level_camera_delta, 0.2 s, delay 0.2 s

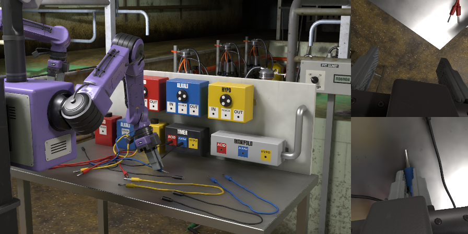R -66 589 1789, 38 90 -20, -46 0 -89, 13. L -484 328 1980, -14 99 1, -11 0 -99, 94. Base. Camera 610, 0 22 98, 100 0 0

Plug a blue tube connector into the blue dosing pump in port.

R501442502500483498487 B500500500
